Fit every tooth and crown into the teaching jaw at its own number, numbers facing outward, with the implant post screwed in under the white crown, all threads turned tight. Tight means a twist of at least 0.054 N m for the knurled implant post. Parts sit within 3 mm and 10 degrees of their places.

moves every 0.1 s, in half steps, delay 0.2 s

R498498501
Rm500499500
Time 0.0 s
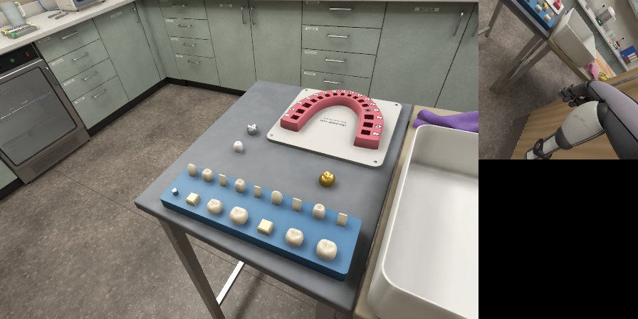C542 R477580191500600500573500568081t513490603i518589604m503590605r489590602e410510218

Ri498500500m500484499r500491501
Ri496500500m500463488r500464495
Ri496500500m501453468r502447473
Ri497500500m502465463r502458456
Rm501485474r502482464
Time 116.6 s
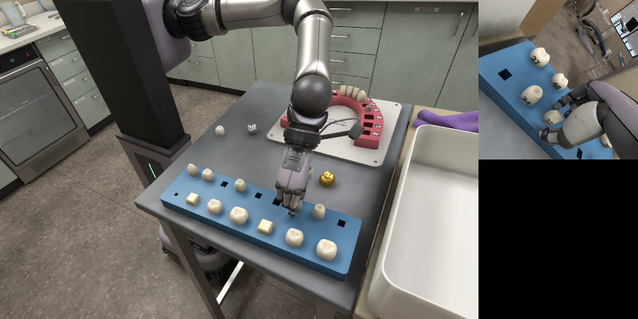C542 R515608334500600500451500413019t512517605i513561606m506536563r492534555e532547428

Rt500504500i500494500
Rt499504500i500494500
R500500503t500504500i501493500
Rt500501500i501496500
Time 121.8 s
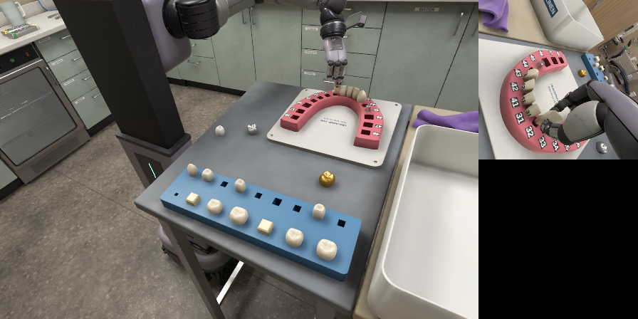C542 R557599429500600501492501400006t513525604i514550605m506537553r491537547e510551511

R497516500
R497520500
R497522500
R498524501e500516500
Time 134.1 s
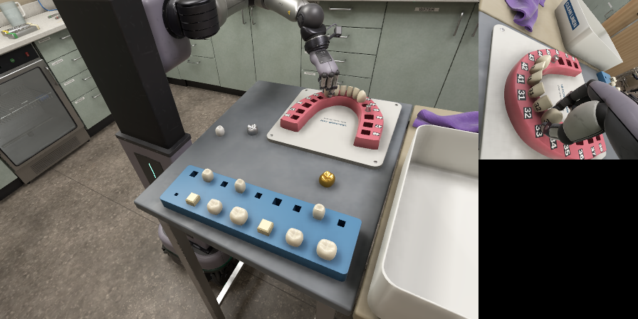C542 R551605428502600500523499403009t513524605i513553605m506538553r492536546e505553514

R497500500t500506499i501495499
R497498500t499500500i500500501
R497496500t500499500i500501500
R498494501t500497500i500503500
R498486501t500497499i500504499
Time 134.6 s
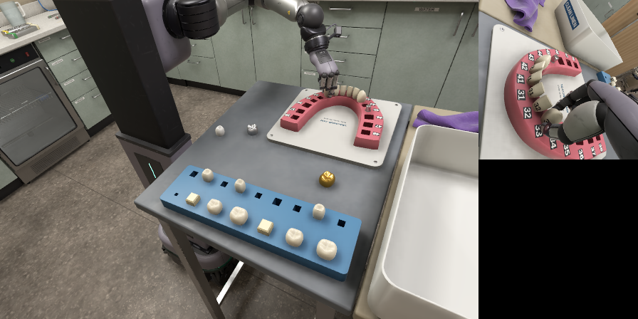C542 R551605428502600500523499403010t513523605i513554606m506538553r492536546e505553514

R497476500t500493500i500508500m500499502r500499502
R497460495t500494500m500499506r500498505
R494446487t500496500m500498506r500498507e507476495
R487444460500504500500i500502500m499500505e528474478
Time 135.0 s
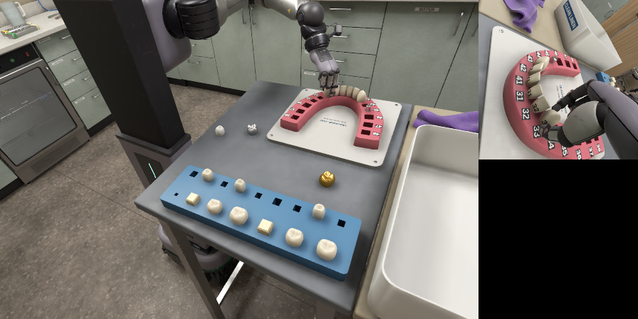C542 R551604428502600500523499403016t513519605i513558605m506537553r492536547e505552514

R478450430500508500500m499500504r500500504e548472464
R469466397500514500500e575472436
R464480376500518500500e586474420
R461490364500522500500m500501501e592484401
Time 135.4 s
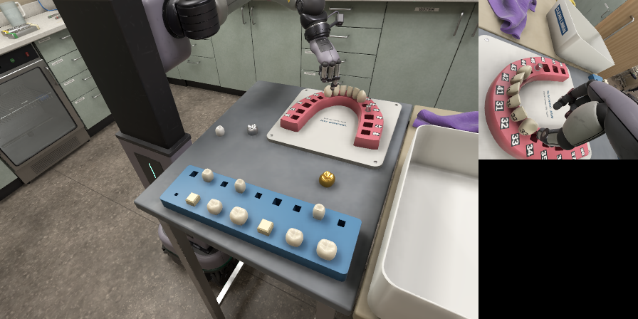C542 R550595423502600500521499402022t512515605i513563605m505536560r492534554e508547512

R459494361500528500500e588492392
R459496361498534501500e581504382
R457498362498538501500e571508375
R457498362498542501500e560512370
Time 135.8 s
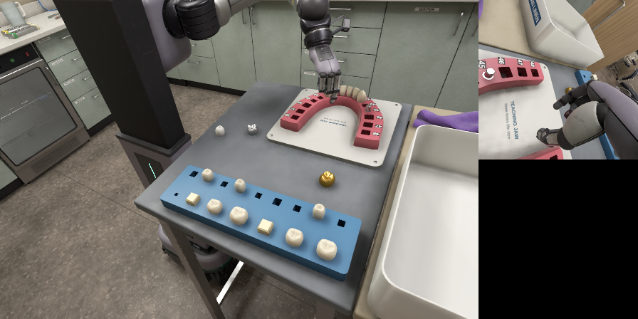C542 R544593401502600500510500400022t512515605i513563605m505537562r492534555e523544497

R459498361500546500500e551520367
R459498361500546500500
R459498361498544501500
R459500361498538501500
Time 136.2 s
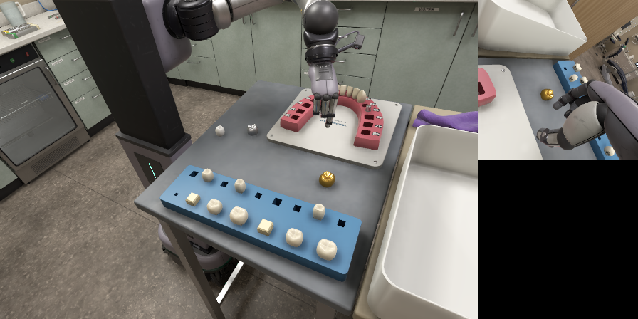C542 R538593378501600500486500401022t512515605i513563605m505537562r492534555e534545476

R457500362498534501500
R458504363499528498500
R459510365499524498500
R464526379499518498500
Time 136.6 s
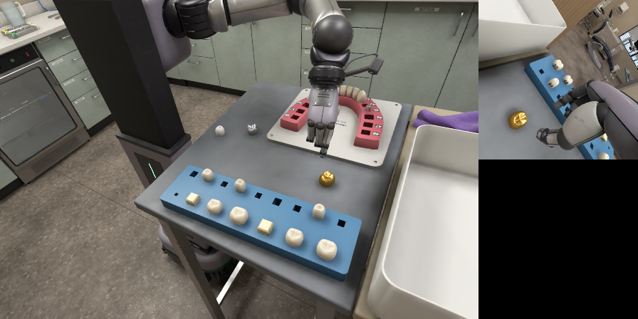C542 R531593354500600500463500407022t512515605i513563605m505537562r492534555e538548451

R469542400499512498500
R481556435497506500500
R491562467
R499554491
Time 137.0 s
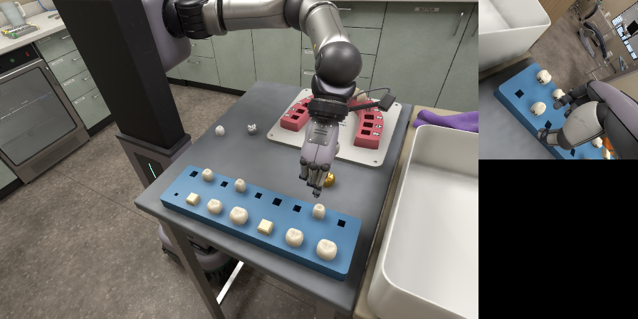C542 R525597333500600501452501412022t512515605i513563605m505537562r492534555e533550429

R500540500
R500522503500500500500
hold
hold
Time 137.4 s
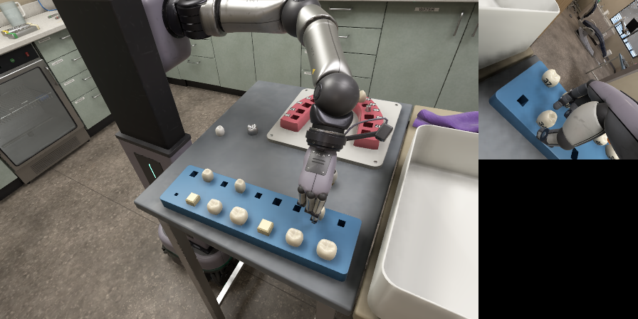C542 R524606328500600500451500413022t512515605i513563605m505537562r492534555e531551424

hold
hold
hold
R500498503
R501498504
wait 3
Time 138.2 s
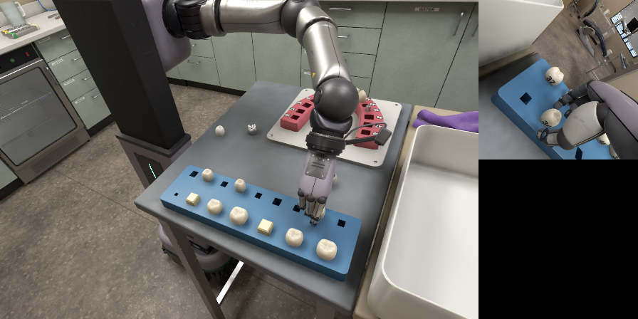C542 R524608328500600500451500413022t512515605i513563605m505537562r492534555e530551424

R498498504t500505500i500495500
hold
R498500504t500505500i500495500
Rt500505500i500494500
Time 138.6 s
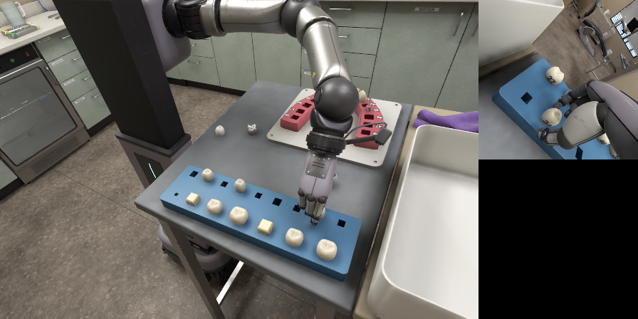C542 R524608329500600500451500413019t513517605i513561606m505537562r492534555e531551424

Rt500504500i500494500
Rt500504500i500494500
Rt500504500
Rt500503499i500495499
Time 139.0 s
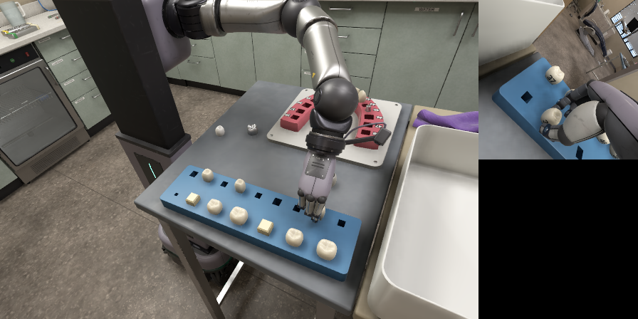C542 R524608329500600500451500413011t513522605i513555606m505537562r492534555e531551424

Rt501508498i501491497m500500498r500500498
R498496501t501511497i502488496m500500497
R498488501t501511497r500500498
R500476503t501513496i502488496m500500497r500500498
R500458503r500500498
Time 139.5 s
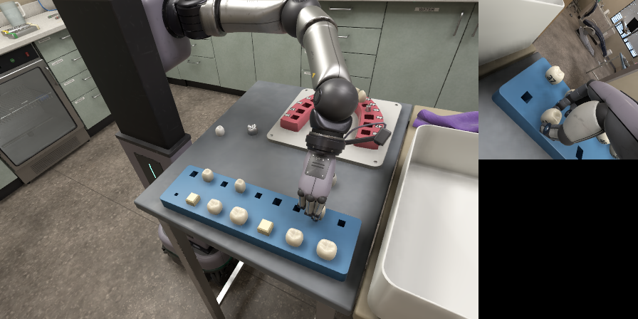C542 R524608329500600500451500413009t513523605i513553605m505537560r492534554e531551424

R500440507t501512497m500500497r500500498
R503422522500496500500
R509414545500492500500m500500498r500500498
R517422581500484500500m500500498r500500498
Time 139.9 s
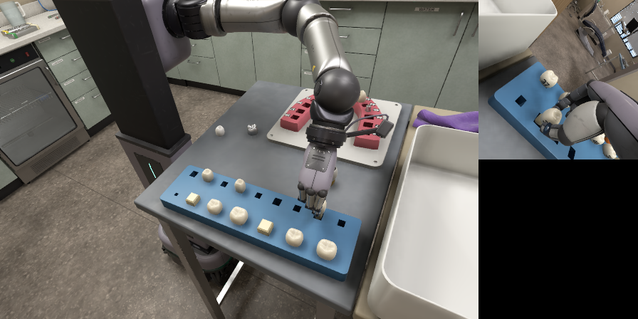C542 R524602329500600500451500413009t513524604i513553605m505537557r492534551e531551425

R524440610500476500500
R530462633500468500500m500500498r500501498e530494633
R531480642500462500500
R531492645500456500500
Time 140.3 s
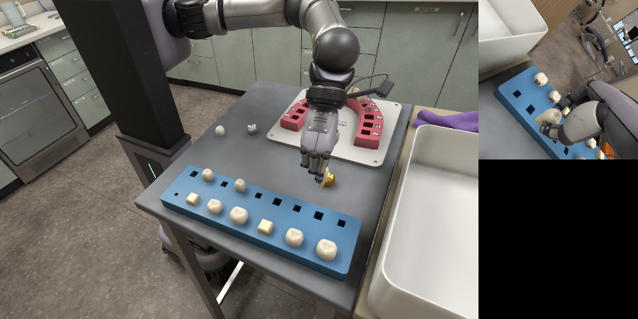C542 R526590339500600500458500409009t513523604i513553605m505537555r492534549e535549436

R531498645500452500500
R529498646501450502500m500501499r500501499
R529498646501450502500e468482642
R529498643501450502500e457490637
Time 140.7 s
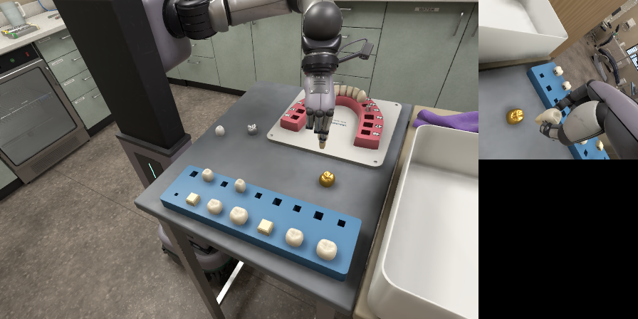C542 R532588363500600499481499402009t513523604i513553605m505537553r492535548e537547461

R529500643503450500500e446494633
R529500643503452500500
R531500645503454500500
R529500643500460500500e411502614
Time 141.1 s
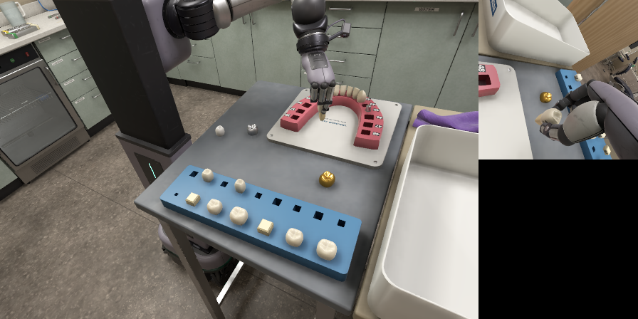C542 R537587387500600499510499400010t513523604i513552605m505538553r492536547e531545484

R530502640500466500500e402512610
R529510631500476500500e402522593
R525518616501482502500e409524576
R517534583e436530548
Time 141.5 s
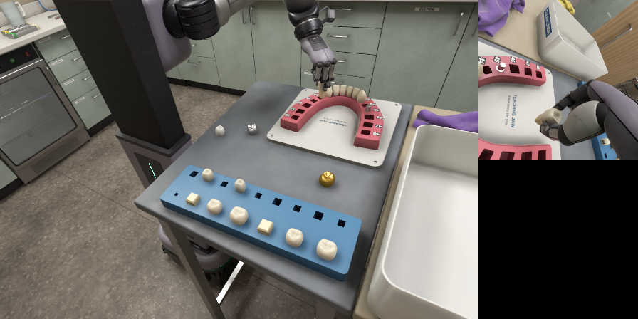C542 R542588411500600499533499406010t513523604i513552605m505538553r492536547e516545505

R507548549
R502548520
R500538507502500499500
R498522501
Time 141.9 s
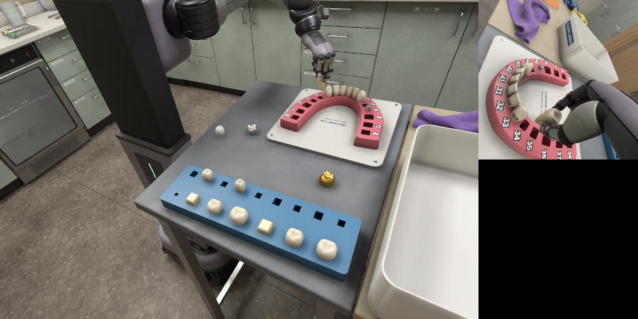C542 R546593427499600499541500409010t513523604i513552605m505538553r492536547e504550515

hold
hold
hold
hold
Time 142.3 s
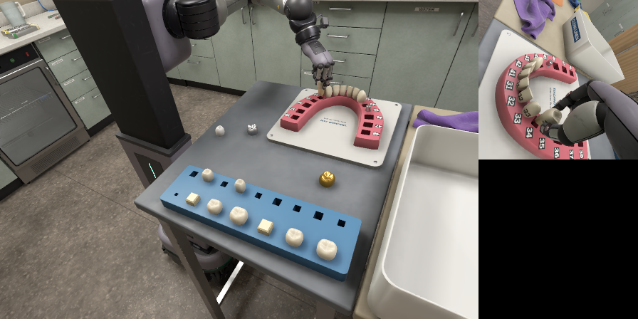C542 R546598427500600500541500409010t513523604i513552605m505538553r492536547e503552515

R498498501
hold
R497500500504498502500
R498502497507498503500
R497502495510498503500
R499504496
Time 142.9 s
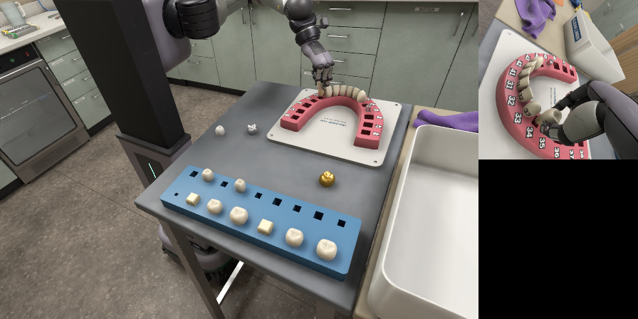C542 R546598427499600501541501409010t513523604i513552605m505538553r492536547e504551515

R499508498
R497512500
R497518500
R497520500e503514498
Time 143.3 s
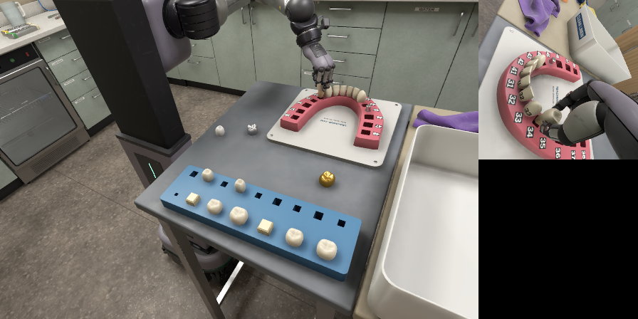C542 R546599427498600505542505409010t513523604i513552605m505538553r492536547e506550513

R497524500
R498522501
R498520501
R498514501
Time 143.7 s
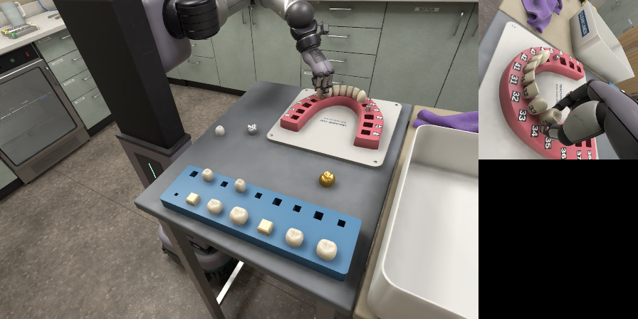C542 R546603427498600505542505409010t513523604i513552605m505538553r492536547e506552513

hold
hold
hold
Rt501506499i501494499
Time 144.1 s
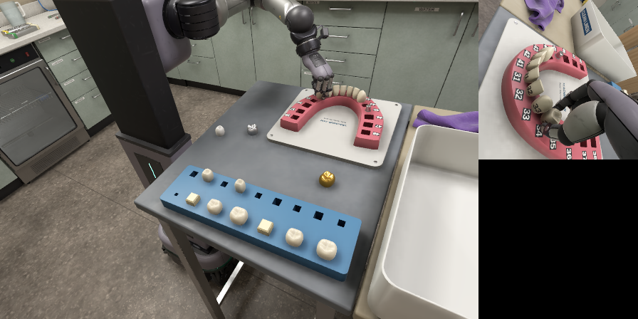C542 R546605427498600505542505409010t513523605i513552605m505538553r492536547e507553513

R498498501t500499500i500499500
R498496501t500499500i500502500
R498492501t500497500i500502500
R498486501t500497500i500503500
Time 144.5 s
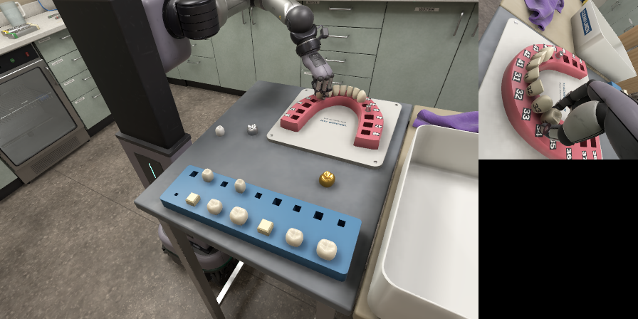C542 R546605427498600505542505409011t513522605i513554606m505538553r492536547e507553513

R497476500t500493500i500508500m500500502r500499502e500496500
R495460496i500508500m500499506r500499504
R492448489500502500500m500498506r500499505
R482446464500504500500m500499506r500499505
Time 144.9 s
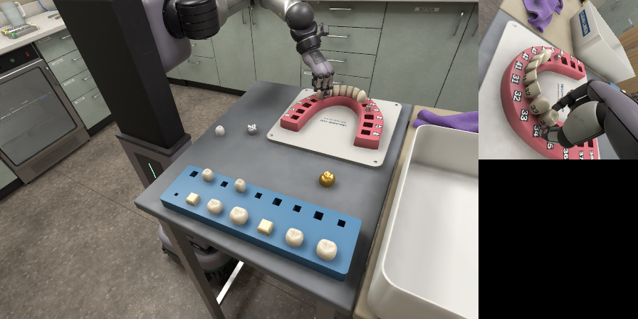C542 R546603427498600505542505409019t512517605i513560606m505538554r492535548e506552513

R468452437500508500500m500500504r500499504
R455464407500512500500m500500503r500499503e569476442
R445478387500516500500e585486419
R440488376498522501500r500500501
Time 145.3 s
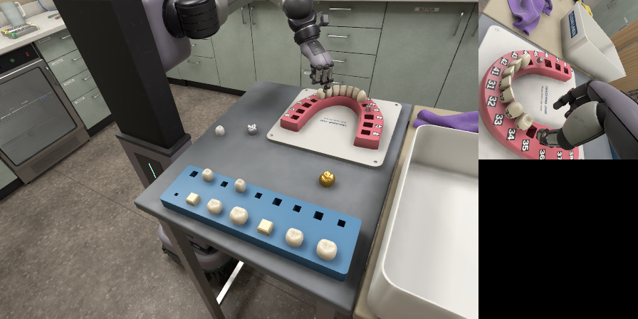C542 R543595420498600505539505408023t512514605i513563606m505537561r492534554e510548511

R438494373497528500500
R438498373497534500500e575498381
R437498371497538500500e568506377
R437498371497542500500
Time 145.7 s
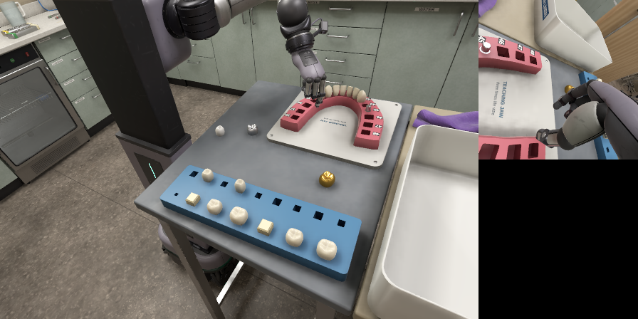C542 R534593400499600505527505404023t512514605i513564606m505536562r492534555e524545496

R437498371496546501500
R438498373496546501500
R438498373494548499500
R438498373494546499500
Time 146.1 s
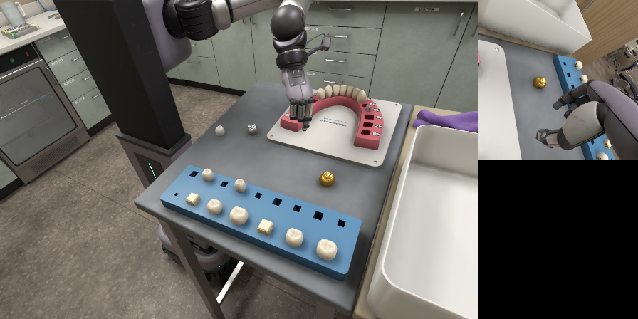C542 R524593378499600504503504400023t512514605i513564606m505536562r492534555e535545475

R438498373496546501500
R438498373496542501500
R438500373497540500500
R439506374497534500500
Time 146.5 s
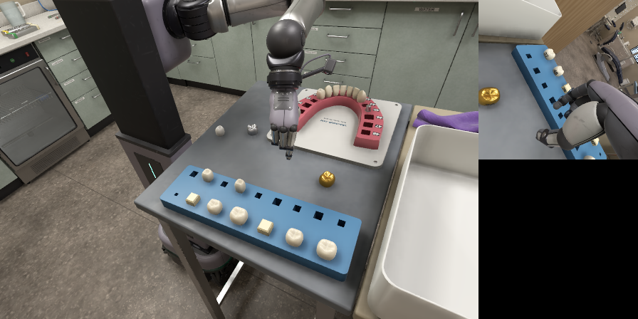C542 R514593356500600502476502403023t512514605i513564606m505536562r492534555e537547453

R441514378497528500500
R449530392496522501500
R457546411497518500500
R470558440497512500500
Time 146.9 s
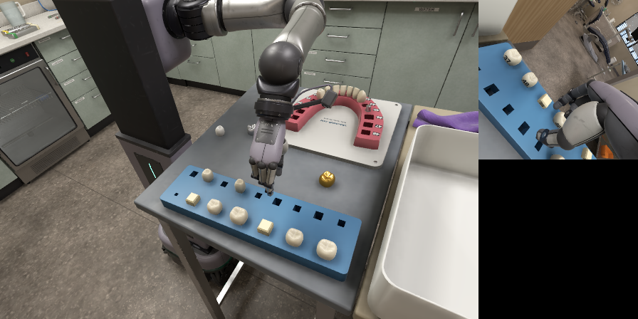C542 R504594334500600501458501409023t512514605i513564606m505536562r492534555e533549430

R484562467
R494552487498504501500
R499538498
R500522503
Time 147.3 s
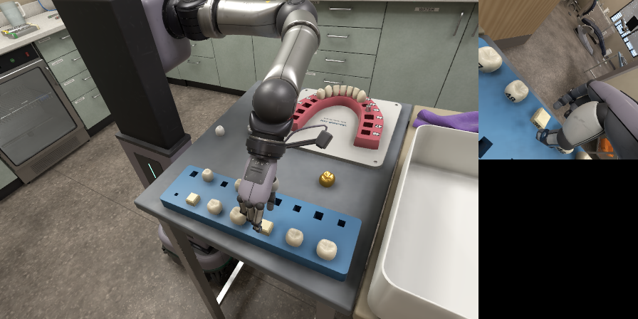C542 R499604324500600501451501413023t512514605i513564606m505536562r492534555e527551418

hold
R500502503
hold
hold
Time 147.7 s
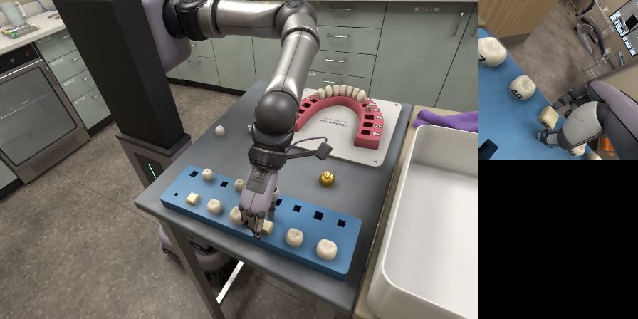C542 R499608324500600500450500413023t512514605i513564606m505536562r492534555e526552417

R500498503499498498500t500506500i499494500
R500500503
Rt500506500i500493500
Rt500505500i500493500
Rt500505500i501493500
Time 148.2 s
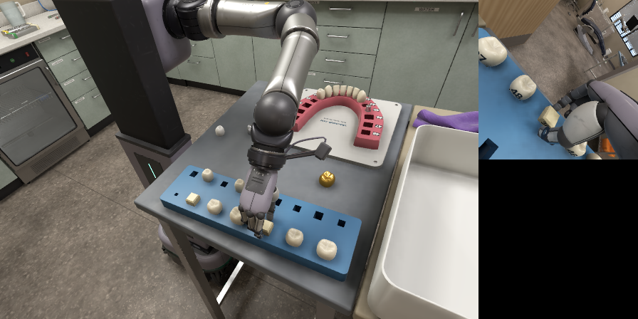C542 R499608324500600500451500413016t512519605i512559606m505536562r492534555e526552417

Rt500505500i501493500
Rt500503499i501494498
Rt501507498i502490497m500500499r500500499
Rt501512496i502487495m500500497r500500497
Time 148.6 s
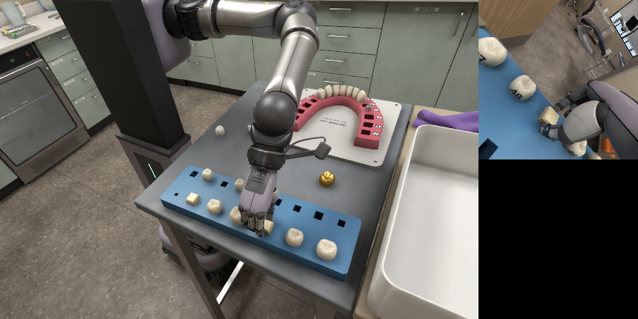C542 R499608324500600500451500413011t512522605i513555607m505536562r492534555e526552417

R500498503
R500490503m500500497
R500482503m500500497r500500498
R500466503r500500498
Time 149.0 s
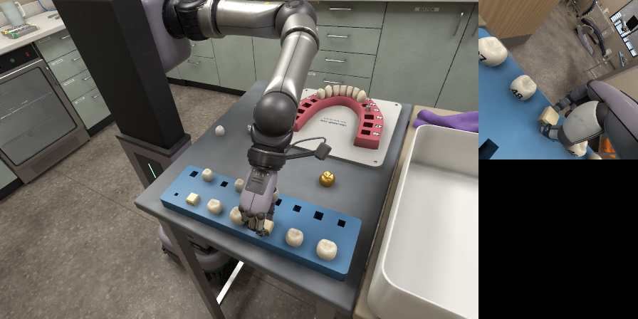C542 R499608324500600500451500413010t513523604i513553605m505536559r492534553e526552417

R500452503m500500497r500500498
R500436503
R500424503m500500498r500500498
R498426504
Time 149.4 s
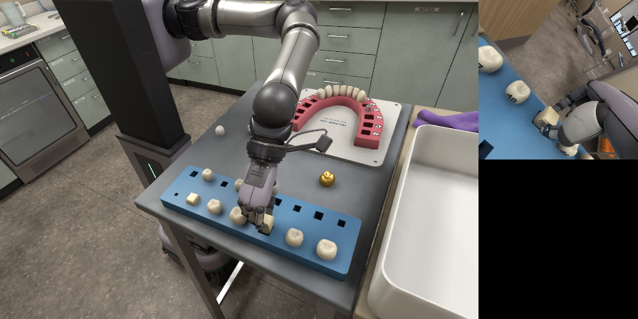C542 R499603324500600500451500413010t513522604i513553605m505537556r492534550e527552417

R498434504m500501498r500501498
R498450504
R500464503
R500478503
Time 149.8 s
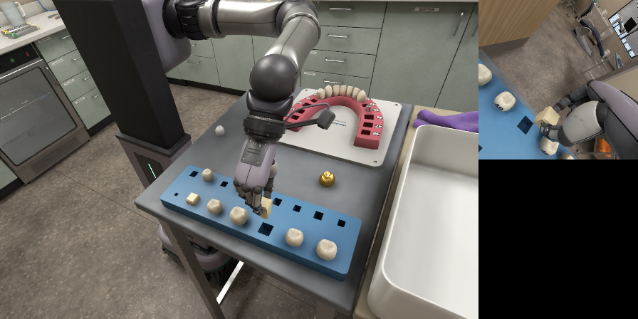C542 R499591324500600500451500413010t513522604i513553605m505537554r492534548e527551418

Rt502512497r500501499
hold
hold
hold
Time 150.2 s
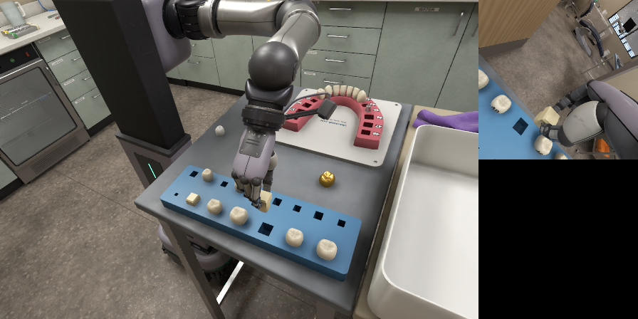C542 R499588324500600500451500413011t513522604i513553605m505538553r492535547e527551417

B497501500
B486504500
B470509500
B456513500
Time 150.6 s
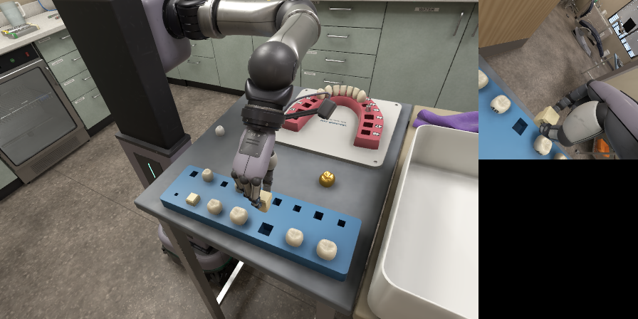C542 R498588323500600500451500413011t513522604i513553605m505538553r492536547e526551417

B449515500
B449516500
B455514500
B466510500
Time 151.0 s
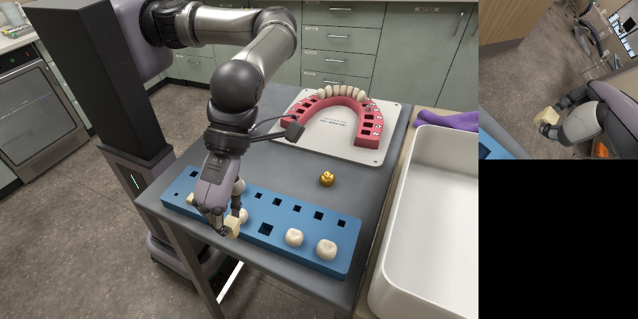C542 R483588310501600500451500413011t513522604i513553605m505538553r492536547e514551406

B482505500
hold
hold
hold
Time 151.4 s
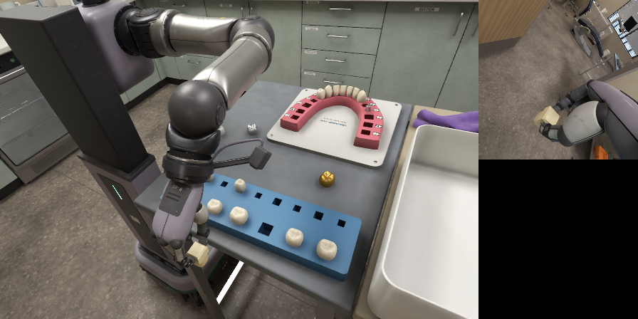C542 R473588301501600500451501413011t513522604i513553605m505538553r492536547e502551396

hold
hold
hold
hold
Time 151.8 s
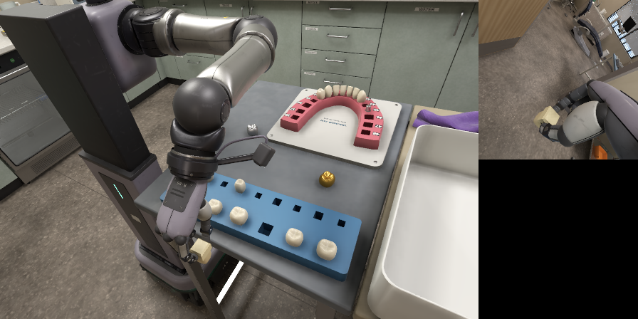C542 R474588302500600500451500413011t513522604i513553605m505538553r492536547e502551396

hold
R502498510500498500500
R507498520500496500500
R515498536500492500500
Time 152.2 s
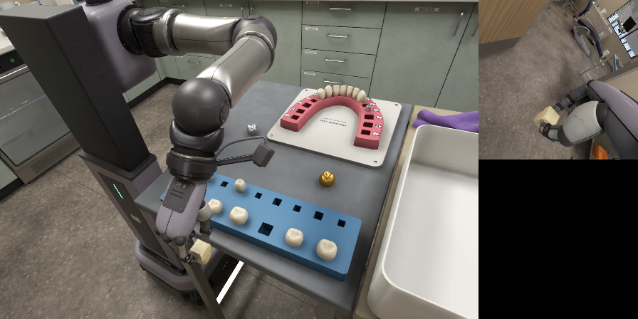C542 R474588302500600500451500413011t513522604i513553605m505538553r492536547e502551396

R524498552500486500500
R535498571500480500500
R544496587500474500500
R552496603500470500500
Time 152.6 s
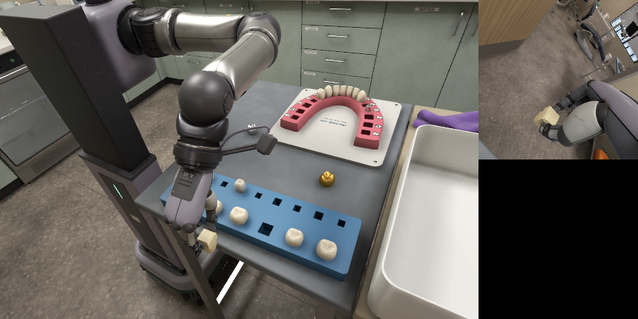C542 R477588308500600500456500410011t513522604i513553605m505538553r492536547e505551400

R558496614500464500500
R562498623500458500500
R563498625500454500500
R564498626501452502500
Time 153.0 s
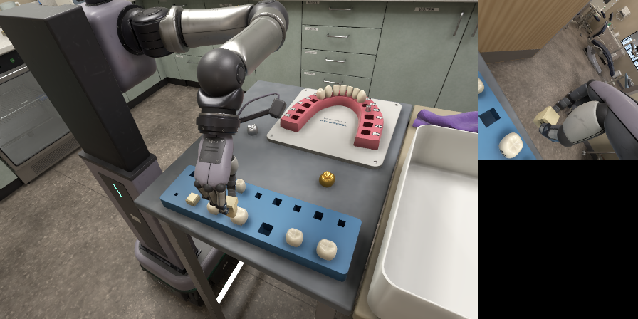C542 R486588325500600500473500404011t513522604i513553605m505538553r492536547e511550416

R564498626501450502500
R562498627501450502500
R561498626502450499500e478496625
R563498625502450499500e469500619
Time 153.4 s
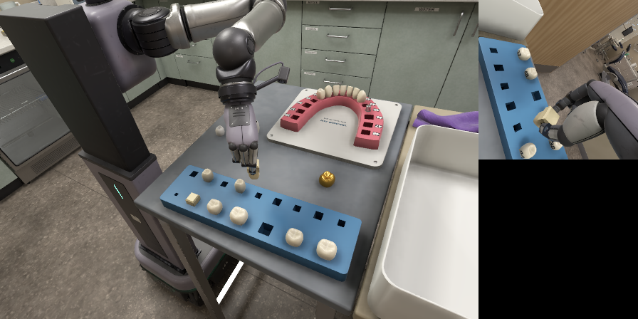C542 R497588346500600499501499400011t513522604i513553605m505538553r492536547e513548438

R563498625502450499500e461506618
R563498625500450500500
R564500626500450500500
R563500625501454502500e436504604
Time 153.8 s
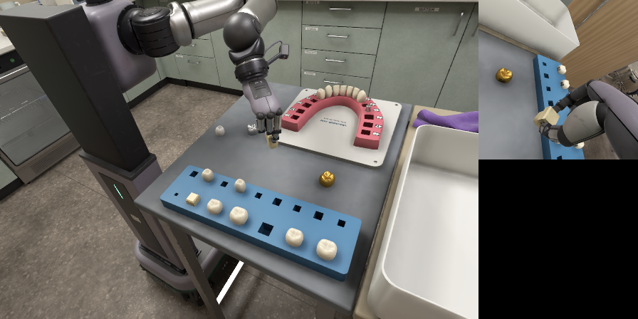C542 R508588366500600499530499404011t513522604i513553605m505538553r492536547e508548459

R563498625503456500500e432506594
R563498625503462500500e425506589
R563498625502466499500e421510582
R563500625500472500500e416508576
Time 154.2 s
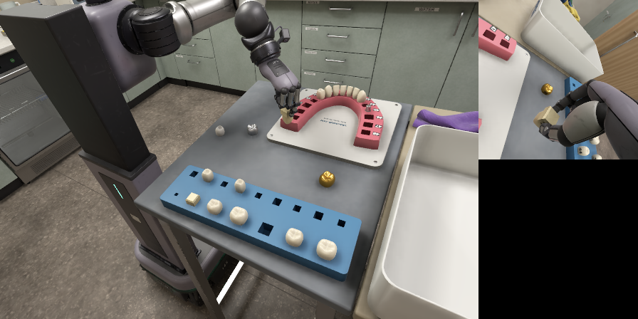C542 R519588387500600500554500416011t513522604i513553605m505538553r492536547e498548477

R560504621500476500500e422514562
R558510614500482500500e430516549
R549518598502488499500e440522540
R533536567
